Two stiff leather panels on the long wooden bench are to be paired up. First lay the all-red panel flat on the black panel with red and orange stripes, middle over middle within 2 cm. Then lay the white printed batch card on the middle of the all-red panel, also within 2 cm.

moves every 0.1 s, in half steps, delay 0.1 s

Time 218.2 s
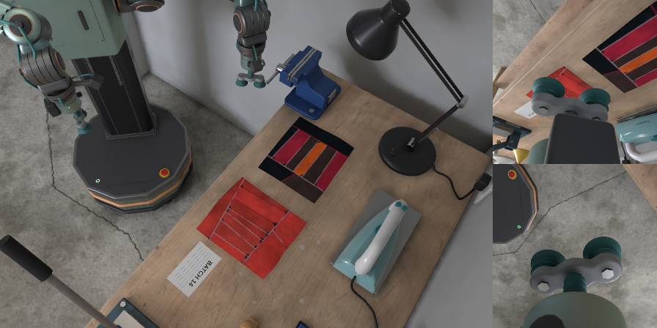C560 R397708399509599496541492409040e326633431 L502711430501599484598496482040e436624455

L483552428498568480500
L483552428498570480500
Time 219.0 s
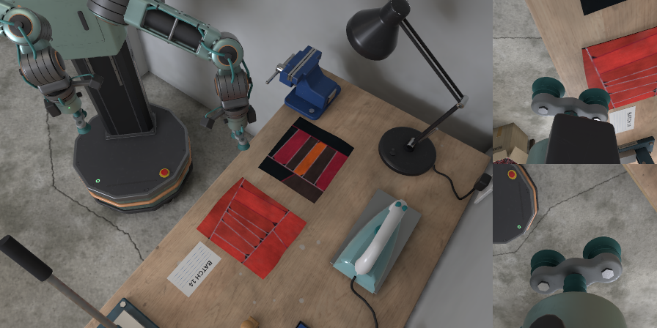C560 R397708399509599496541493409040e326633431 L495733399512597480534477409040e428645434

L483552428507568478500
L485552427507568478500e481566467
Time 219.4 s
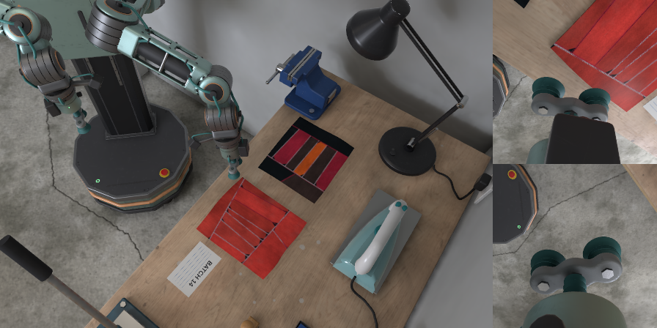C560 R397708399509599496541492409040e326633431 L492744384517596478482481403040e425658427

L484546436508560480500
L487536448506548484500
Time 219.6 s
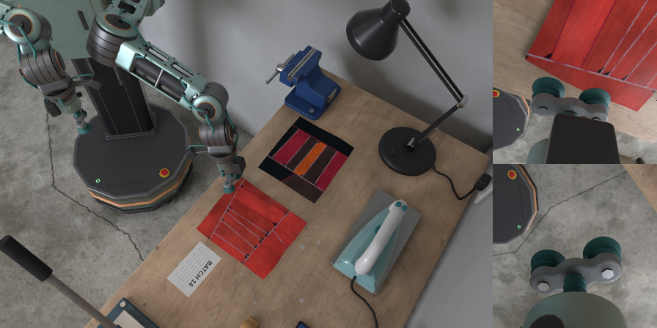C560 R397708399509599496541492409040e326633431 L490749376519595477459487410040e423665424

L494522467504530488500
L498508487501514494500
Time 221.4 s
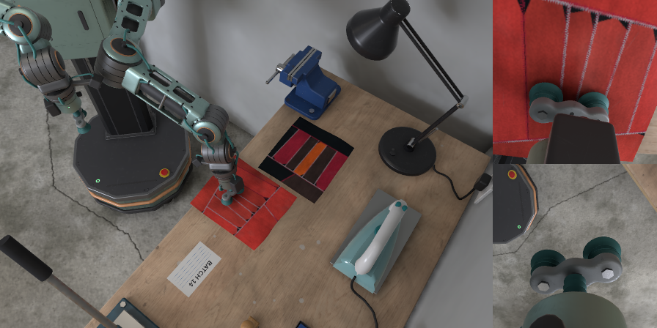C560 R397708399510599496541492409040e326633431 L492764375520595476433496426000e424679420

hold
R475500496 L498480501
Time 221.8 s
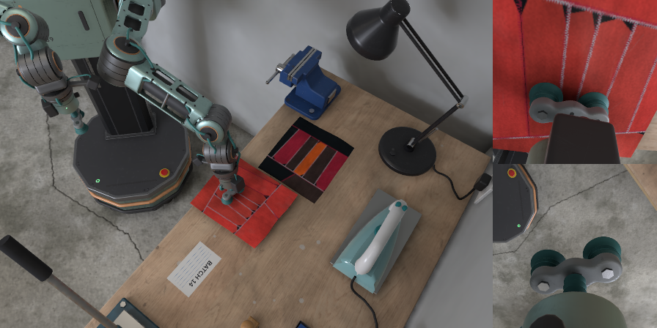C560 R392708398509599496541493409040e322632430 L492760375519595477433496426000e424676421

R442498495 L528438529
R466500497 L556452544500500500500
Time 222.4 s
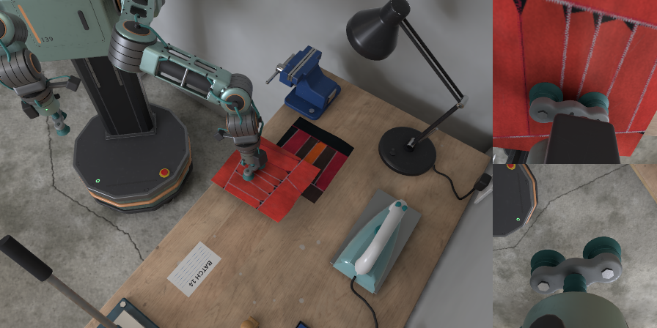C560 R385708398509599496541492409040e315631429 L509750389519596478434496425000e434669423

L580504561499498498500
L578514558500498500500
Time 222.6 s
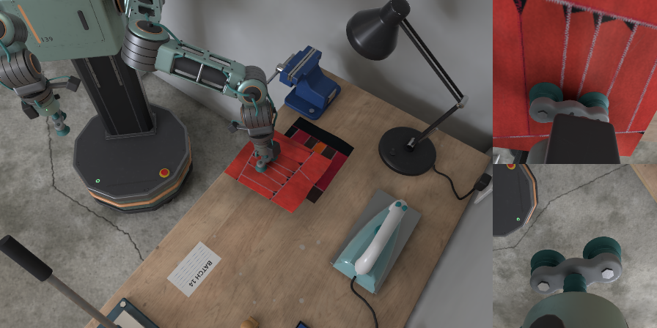C560 R384708397510599496541492409040e315631429 L519750397519596478434496425000e445669425

L574522553504498502500
L561524540504498502500
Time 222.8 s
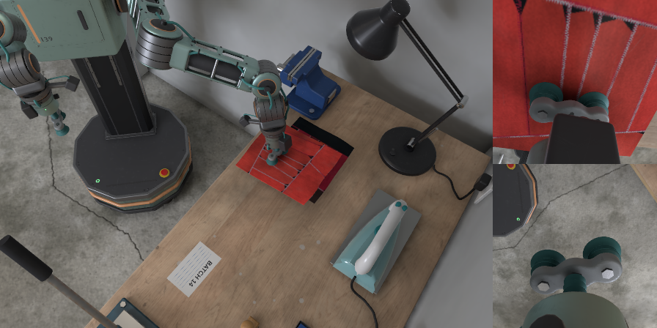C560 R384708398510599496541492409040e315631429 L527752403518596480435497424000e453671427

L544520530501498502500
L523512515
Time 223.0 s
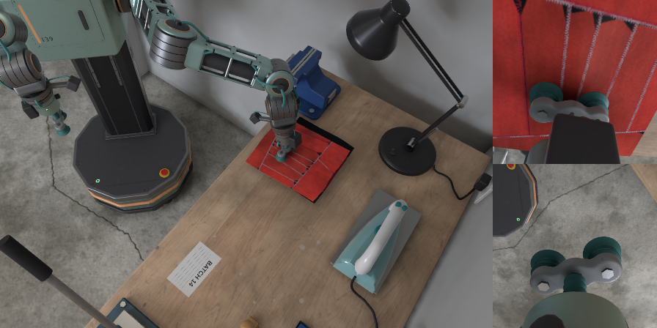C560 R385708398509599496541493409040e315631429 L531754406517597482435497424000e456672428

L507502507499500498500
hold
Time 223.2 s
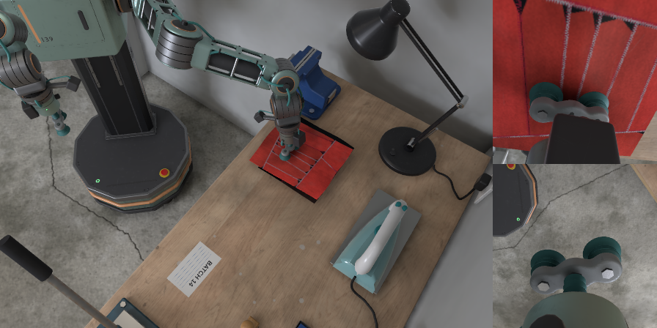C560 R384708398510599496541493409040e315631429 L533755407517597482435497424000e459673429

hold
L513510505500500500500
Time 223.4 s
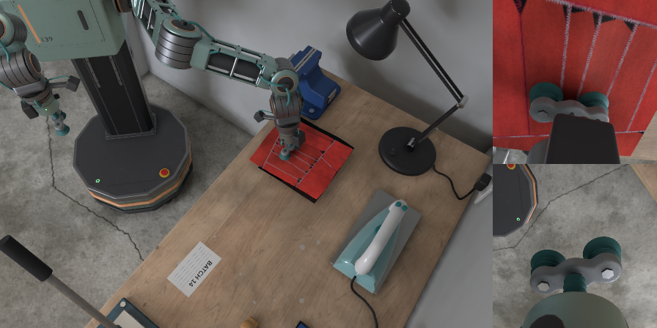C560 R384708397510599496541493409040e315631429 L533755407517597482435497424000e459673429

L526520513502500503500
L533528518503500505500e544528513
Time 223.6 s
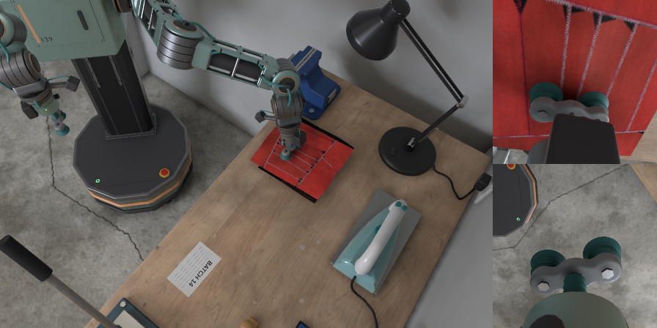C560 R384708397510599496541493409040e315631429 L534756408516597483435497424000e460673429

L530530518502500503500
L518526512
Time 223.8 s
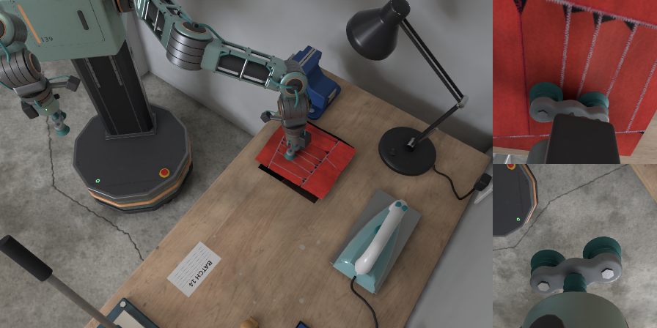C560 R384708398510599496541492409040e315631429 L538759410514598485436497424000e465676431

L505518504500500500530
L500510500500500500500
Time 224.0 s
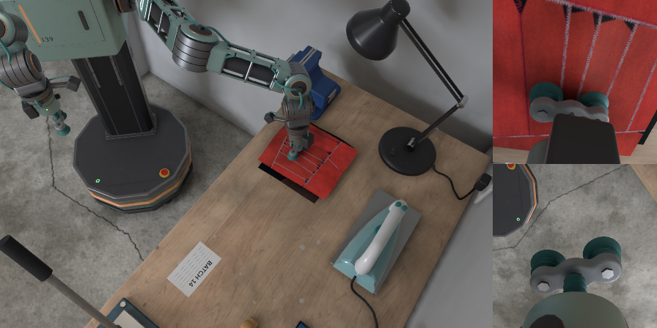C560 R385708397509599496541493409040e315631429 L539762411513598486436497424000e468678431

hold
hold
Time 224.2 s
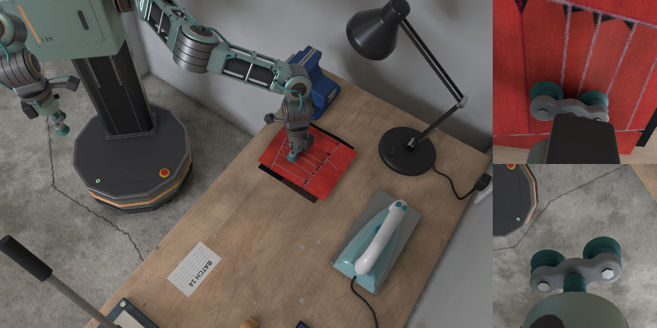C560 R384708397510599496541493409040e315631429 L539763411513598486436498424040e468679432

L500500500
hold
hold
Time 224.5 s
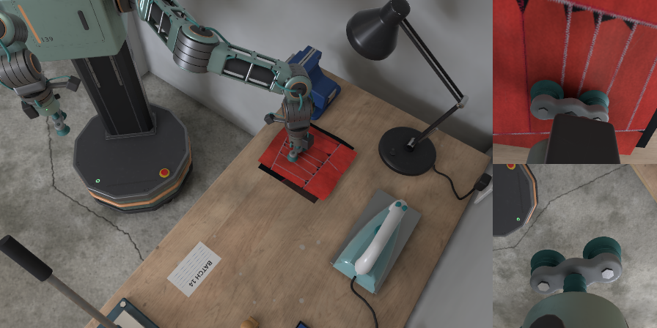C560 R384708397509599496541493409040e315631429 L539763411513598486436497424040e468679432

L493476505
L486452505
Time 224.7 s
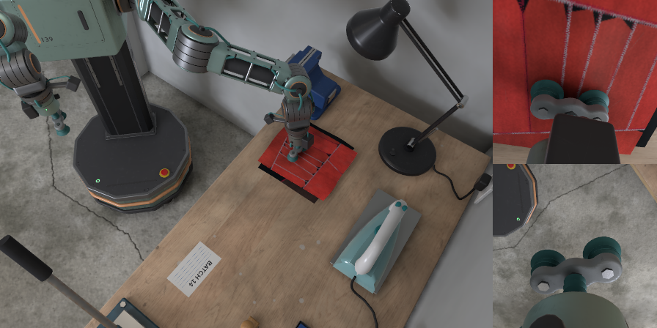C560 R384708397509599496541493409040e315631429 L539763411513598486436497424040e468679432

L466436487499502498500
L447434464497506500500
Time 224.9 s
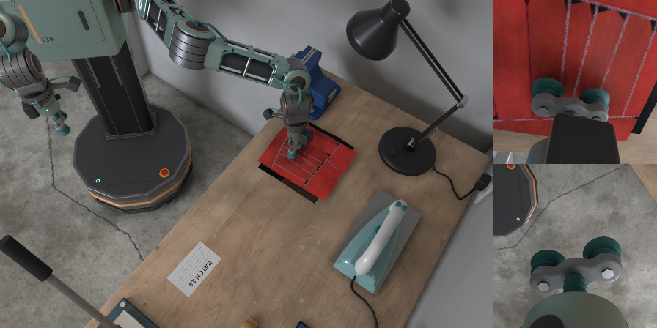C560 R385708397509599496541493409040e315631429 L537757412513598485436497424040e466675431

L434442439496508498500
L429454425496510498500e433478481
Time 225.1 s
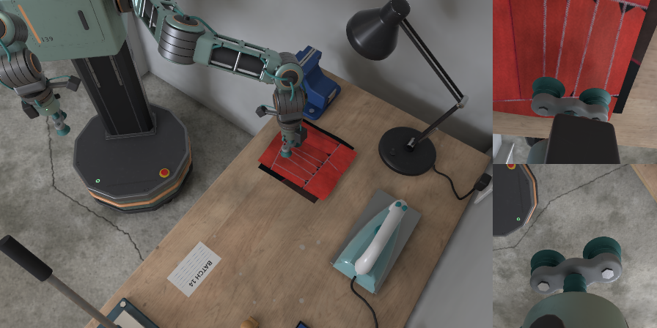C560 R384708398509599496541493409040e315631429 L531750407513598483434496425040e461670430

L425468418496510498500
L424476417496510498500
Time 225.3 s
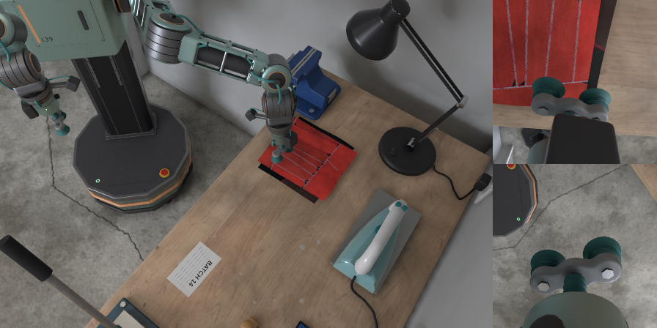C560 R384708397509599496541493409040e315631429 L524745398514597482431496428040e454668428

L423484415496510498500
L421488414495510496500
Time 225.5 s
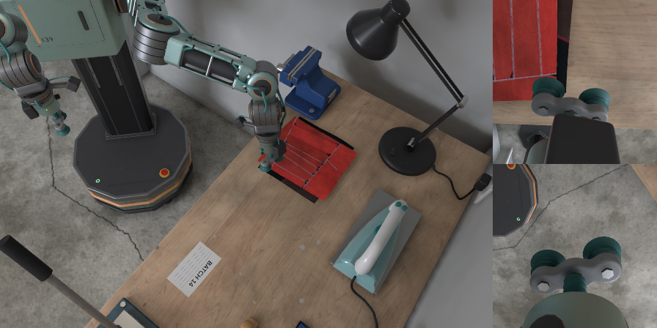C560 R384708397509599496541493409040e315631429 L516743389514597480428496430040e447667426

L421494414493510497500
L421498414493510497500
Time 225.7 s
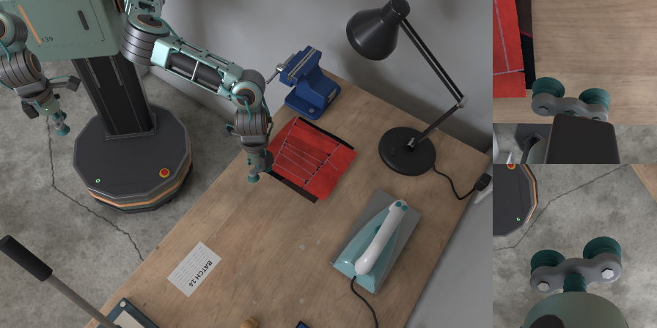C560 R384708397509599496541493409040e315631429 L505742378515596477425495434040e439666425

L420500415495510496500
L421500414495510496500e463518489
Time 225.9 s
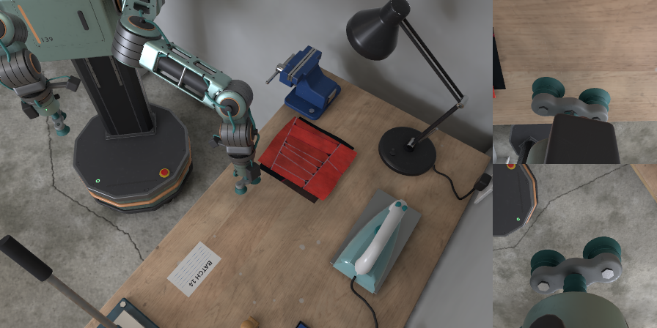C560 R384708397509599496541493409040e315631429 L499742371514596475423495436040e436667424

L421502414495512496500e470524489
L421510416493512497500
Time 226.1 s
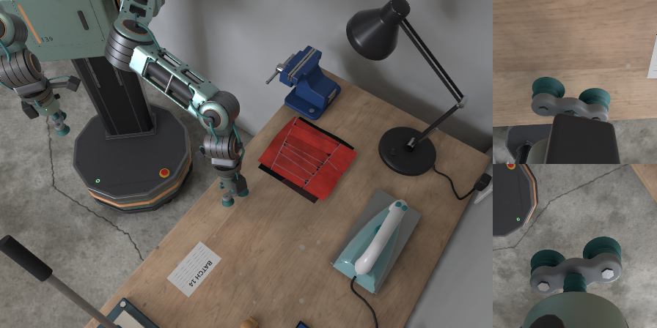C560 R384708397509599496541493409040e315631429 L491742362515595473421495439040e432668423

L424516417493510497500
L424524417495510496500
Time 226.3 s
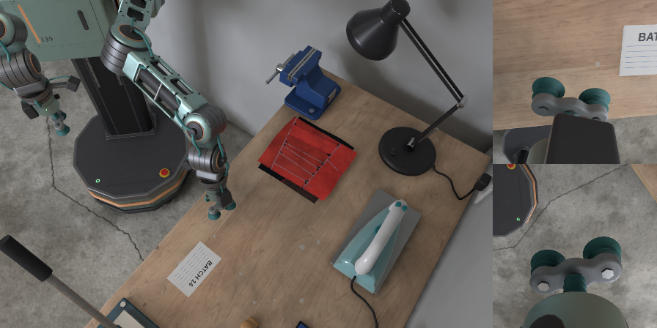C560 R384708397509599496541493409040e315631429 L483743353515594471419495442040e430671422

L428536419495508496500
L432546425493508497500
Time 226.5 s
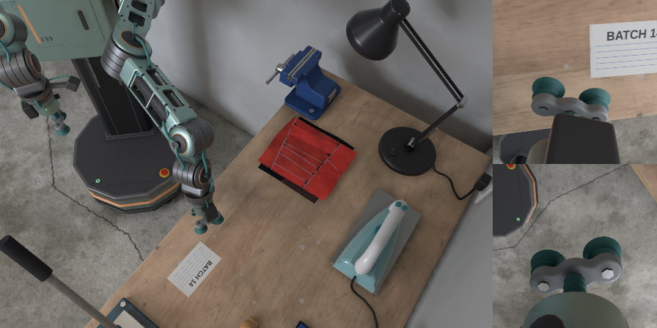C560 R384708397509599496541492409040e315631429 L475746344515594469416496445040e429674421

L446544441494508499500
L463534458496506498500
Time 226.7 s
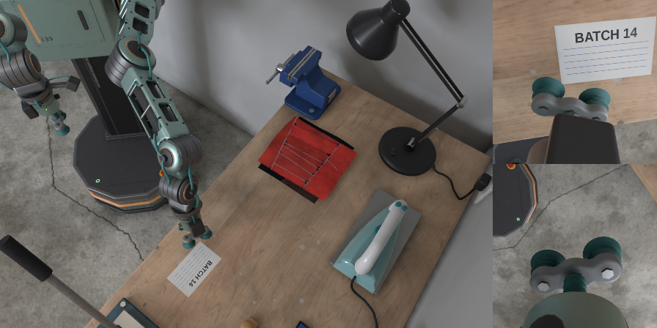C560 R384708397510599496541492409040e315631429 L468751337515593467415495448040e431680420

L482518478
hold
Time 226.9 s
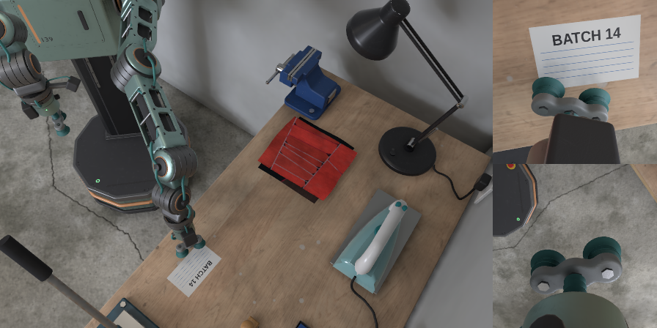C560 R384708397509599496541493409040e315631429 L465754333515593466414496449040e433685420

hold
hold
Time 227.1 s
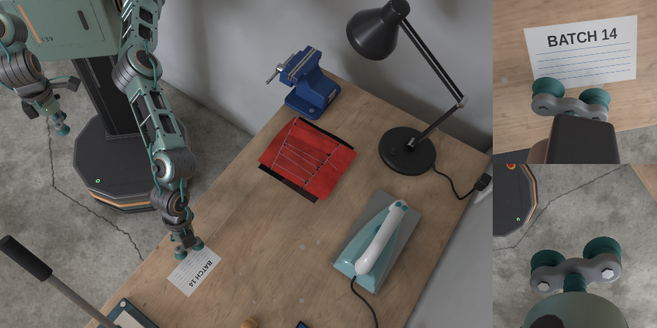C560 R384708397509599496541493409040e315631429 L464755332515593466414496449040e433686419

L511512485496500498500
L520524469492498496500
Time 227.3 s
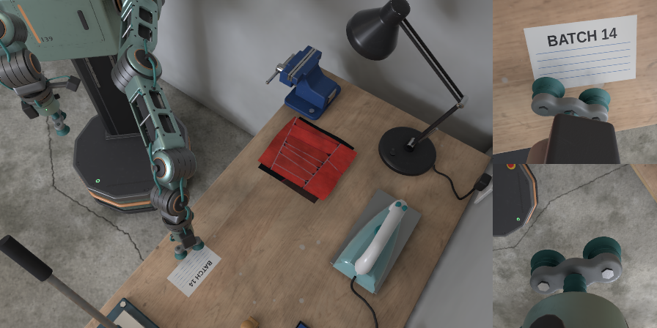C560 R384708398510599496541493409040e315631429 L464755332516593465414496449040e433686419

L522534465492498499500
L518532470494498499460
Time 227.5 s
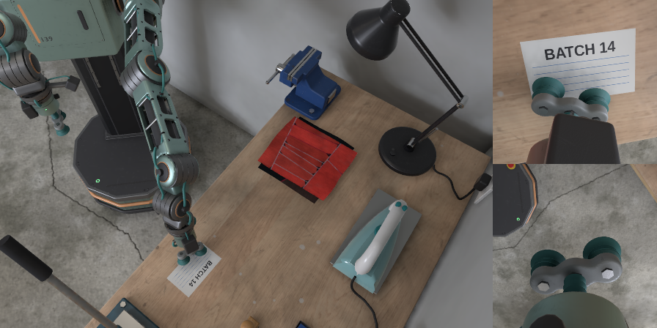C560 R384708397510599496541493409040e315631429 L467759328517591463414495449040e441694420

L513524481
L504516495500500500500
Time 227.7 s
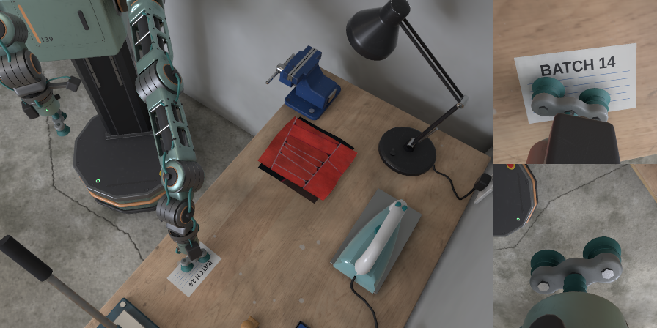C560 R385708397509599496541493409040e315631429 L469761326518591462415495448040e444698421

L492510516508500504500e495492496
L485506530515500507500e487472495
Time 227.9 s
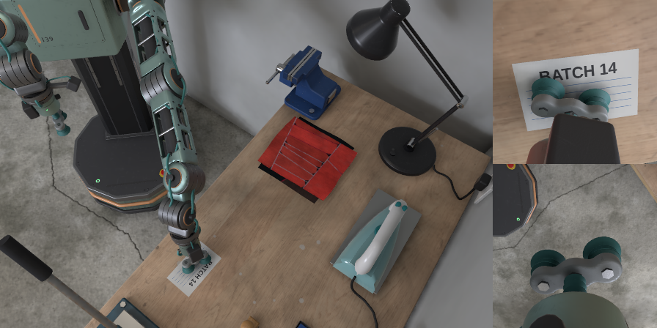C560 R384708397509599496541493409040e315631429 L468763327517592464415495448000e446701421

L487504526515500507500e494484499
L494506512511500505500e505508504
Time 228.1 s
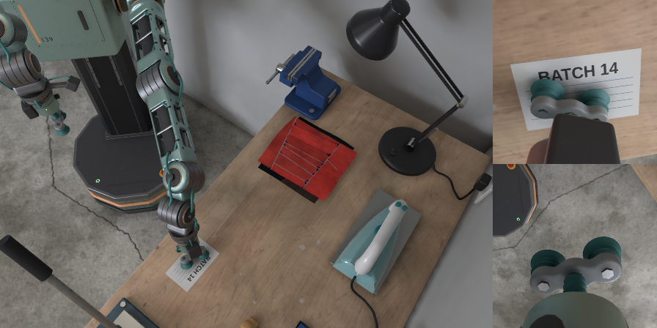C560 R384708397510599496541493409040e315631429 L467763329515594468415496448000e445699421

L500512497
L504512492
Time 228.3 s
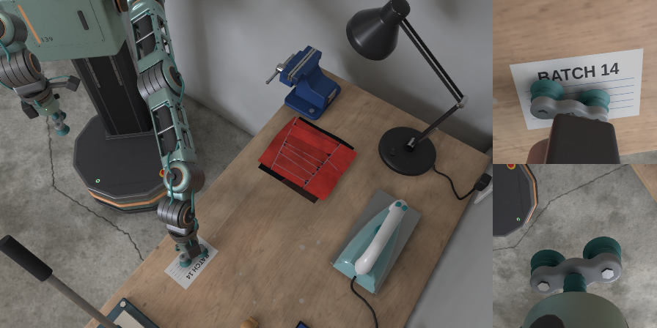C560 R384708398510599496541492409040e315631429 L467764330514595471415496448000e445700421

L505510494501500502500
hold
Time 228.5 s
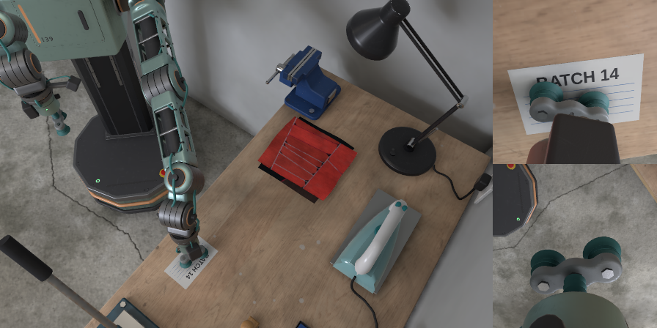C560 R384708398509599496541493409040e315631429 L467765329513595471415496448000e446703422

hold
hold
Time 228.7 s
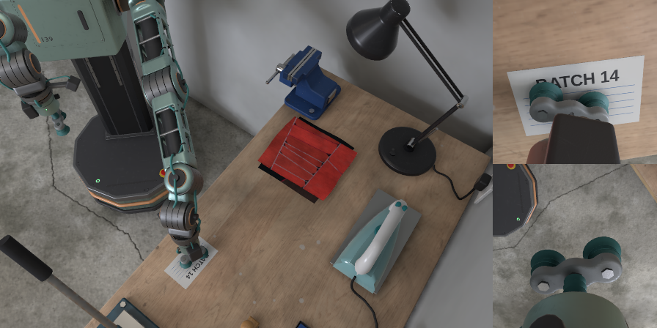C560 R384708398510599496541493409040e315631429 L467765329513595472415496448000e447705422

L500482500e498474497
L501460504e488434494
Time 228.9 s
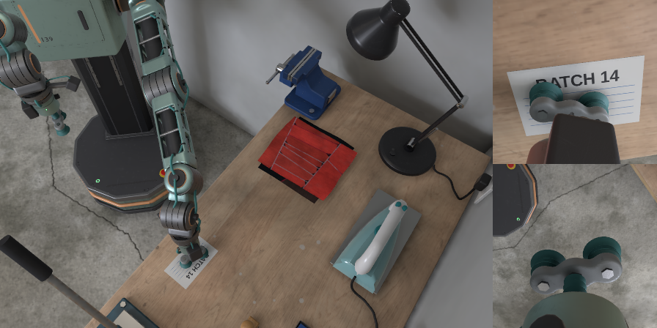C560 R384708397509599496541493409040e315631429 L467765329513595473415496448000e447705422

L512442516499498498500e480404492
L528442536500496500500e475396496
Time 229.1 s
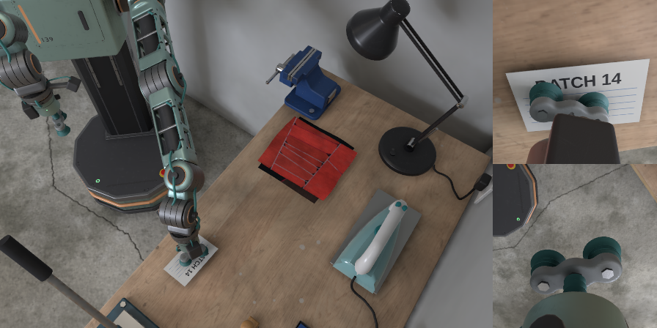C560 R384708397509599496541493409040e315631429 L468758330513595472415496448000e444693421

L551452557500492500500
L567470570503488500500
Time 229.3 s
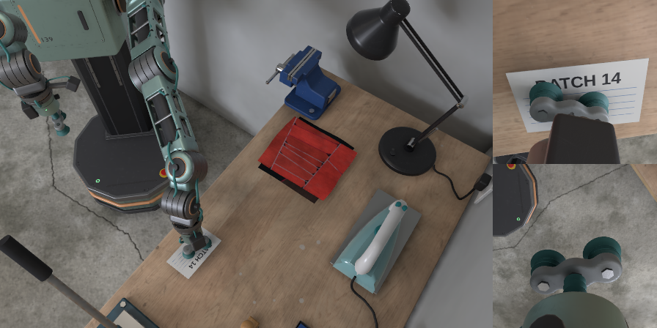C560 R384708397510599496541493409040e315631429 L471754334513595472416496446000e443688421

L576482576503486500500
L578488575503488500500
